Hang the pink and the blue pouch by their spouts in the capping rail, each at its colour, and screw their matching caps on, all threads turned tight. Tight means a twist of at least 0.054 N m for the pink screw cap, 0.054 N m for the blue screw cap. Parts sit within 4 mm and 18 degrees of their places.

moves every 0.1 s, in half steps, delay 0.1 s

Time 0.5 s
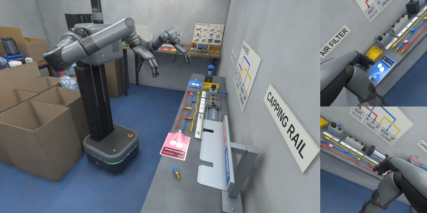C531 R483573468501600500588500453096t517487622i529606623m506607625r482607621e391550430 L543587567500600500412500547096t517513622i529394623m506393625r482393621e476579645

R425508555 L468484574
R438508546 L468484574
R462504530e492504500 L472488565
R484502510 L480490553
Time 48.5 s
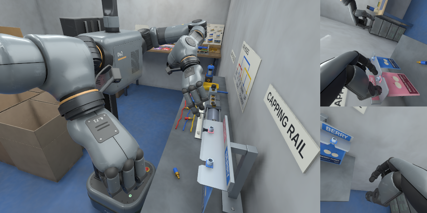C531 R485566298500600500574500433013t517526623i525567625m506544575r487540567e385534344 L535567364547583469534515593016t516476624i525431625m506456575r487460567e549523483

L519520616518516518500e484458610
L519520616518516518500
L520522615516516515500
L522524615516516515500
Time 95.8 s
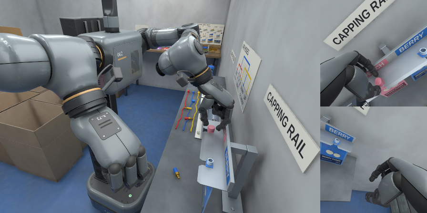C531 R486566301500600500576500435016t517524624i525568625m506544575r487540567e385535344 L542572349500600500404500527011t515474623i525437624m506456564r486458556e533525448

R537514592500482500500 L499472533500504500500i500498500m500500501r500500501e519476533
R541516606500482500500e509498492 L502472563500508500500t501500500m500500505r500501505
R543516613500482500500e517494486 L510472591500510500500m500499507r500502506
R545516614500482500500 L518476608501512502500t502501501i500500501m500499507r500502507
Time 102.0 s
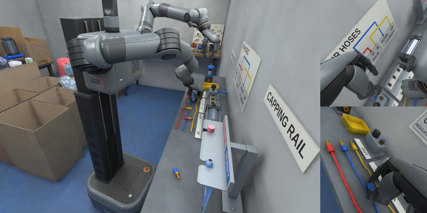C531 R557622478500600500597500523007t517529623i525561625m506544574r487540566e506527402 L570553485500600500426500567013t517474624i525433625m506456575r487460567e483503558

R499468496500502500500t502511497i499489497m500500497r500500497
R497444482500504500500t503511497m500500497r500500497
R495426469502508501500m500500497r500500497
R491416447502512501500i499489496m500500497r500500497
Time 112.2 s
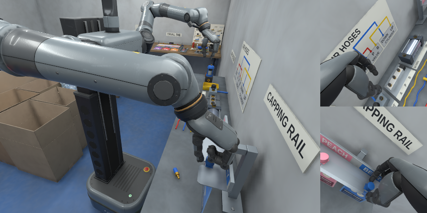C531 R531573316500600500594499467014t516525623i525566624m506544575r487540567e420515329 L570553484500600500426500567013t517474624i525433625m506456575r487460567e483503558

Rt501502500i500500501
R504502499501504502500t501505500i500497501
R507504498501508502500
R504502499500508500500t500504500i499494500
R502502501500508500500t500499500i500494500
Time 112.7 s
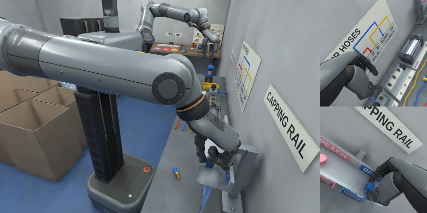C531 R532573316500600500593501463009t517528624i525562625m506544575r487540567e422515328 L570553484500600500426500567013t517474624i525433625m506456575r487460567e483503558

R500500500500514500500t501503499i500496498
R498500499500522500500t501510497i499491496m500500498r500500498
R498500499500538500500t501514497i499491496m500500497r500500497
R498500501500552500500t501508498i499495498
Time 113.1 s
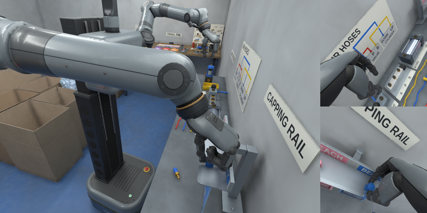C531 R532574316500600501585501447007t516529623i525560624m506544573r487540565e423514328 L570553484500600500426500567013t517474624i525433625m506456575r487460567e483503558

R498500501498558501500i499494498m500500497r500500497
R499500502498562501500t503506499m500500497r500500497
R500500500500574500500t503507499i499492498m500500497
R498498501500584500500t503509498i499491497m500500497r500500497
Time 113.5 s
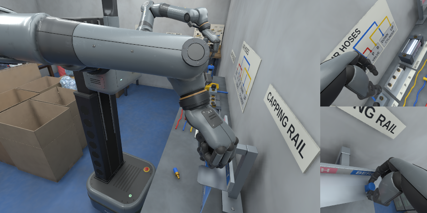C531 R531574317500600501551501414006t516529623i525560624m506544569r487540561e430512328 L570553484500600500426500567013t517474624i525433625m506456575r487460567e483503558

R498498501498592499500t503512497i499489496m500500497
R499500504498596499500t504513496i499488495m500500497r500501497
R499500504499600502500t504515496i499487495m500500497
R499500504499598502500t504516496i499486495m500500497r500501498
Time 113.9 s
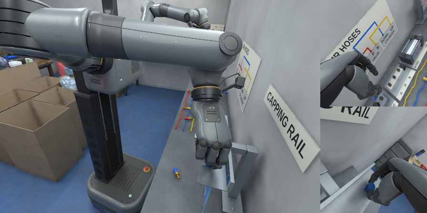C531 R531574317501600501492501400006t515530623i525560624m506544566r487541559e443510329 L570553484500600500426500567013t517474624i525433625m506456575r487460567e483503558

R499500504500584500500m500501498r500501498
R499500504500562500500
R499500502500536500500
Rt505512496i499488495r500501500
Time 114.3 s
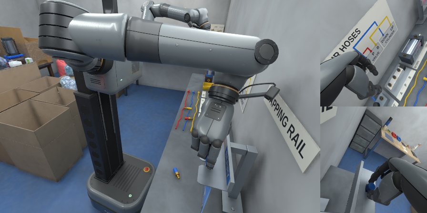C531 R531574318501600501441501420005t515530623i525560625m506545564r487542557e458512332 L570553484500600500426500567013t517474624i525433625m506456575r487460567e483503558

Rt504507498i499492497m500500499
Rt504505499i499494498
hold
Rm500500501
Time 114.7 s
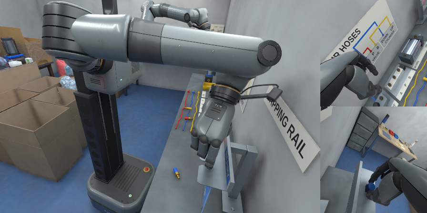C531 R531574318501600501439501421007t516529623i525560624m506545563r486543557e459512333 L570553484500600500426500567013t517474624i525433625m506456575r487460567e483503558

Rt503507498
hold
Rt502506499i499495499
R500500500499502502500t501502500i500498500
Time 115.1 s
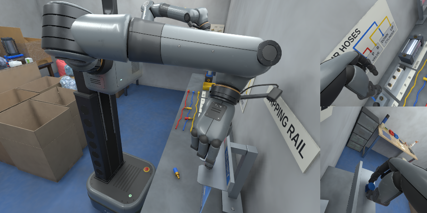C531 R531574318501600501439501421007t517529623i525561625m506545564r486543557e459512333 L570553484500600500426500567013t517474624i525433625m506456575r487460567e483503558

R500498500t500499500i500500499
Rt500499500i500501499
R500498500500498500500t500498500i500502500
R500496500500488500500t500498500i500502500
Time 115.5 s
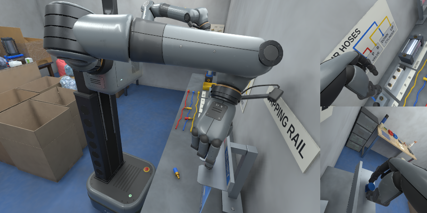C531 R531574318500600500438500421010t517527623i525562624m506545564r486543557e459512333 L570553484500600500426500567013t517474624i525433625m506456575r487460567e483503558

R498492499500476500500t500496500i500503500
R498488499500464500500t500498500i500504500m500499504r500499504
R499484498500452500500m500500506r500499505
R499488498500428500500m500500506r500499505
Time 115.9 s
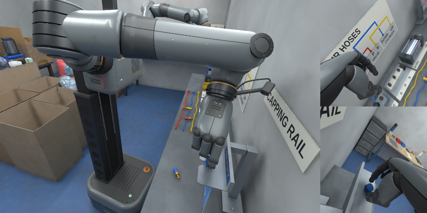C531 R531572318500600500456500410014t516524623i525566625m506544566r487542559e456511332 L570553484500600500426500567013t517474624i525433625m506456575r487460567e483503558

R499492496500404500500i500501500m500500506r500499505
R499496496502392501500i500501500m500500505r500499505
R499498498502388501500r500499504
R501500498502388501500m500500502
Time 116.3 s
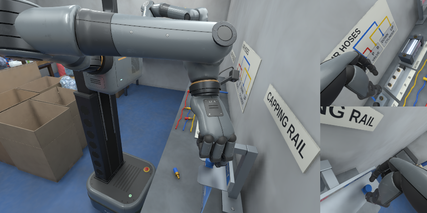C531 R531570317499600500526500403015t516524623i525567625m506544574r487541565e439511329 L570553484500600500426500567013t517474624i525433625m506456575r487460567e483503558

R502500499502392499500
R502504499502404499500
R501510496502420499500
R501514496502446499500
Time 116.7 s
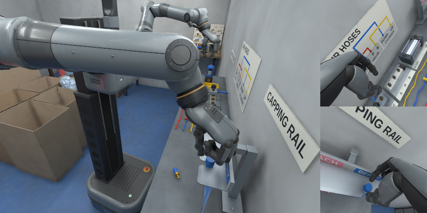C531 R531570317499600499585501448015t516524623i525568625m506544575r487541566e423515328 L570553484500600500426500567013t517474624i525433625m506456575r487460567e483503558

R501518498502470499500
R502514501502486499500
hold
R500502500500500500500
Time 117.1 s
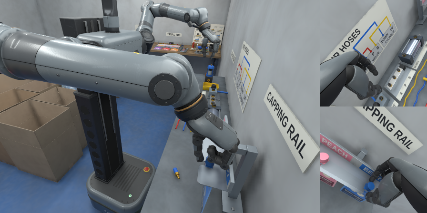C531 R531573317500600500594500467014t516524623i525566624m506544575r487541566e420517328 L570553484500600500426500567013t517474624i525433625m506456575r487460567e483503558

R501502498i500502501
Rt500502500i500501501
R502502499500504500500t500505500i499497500
R505502497500508500500i499495500
R507502498499508502500t500504500i499495500
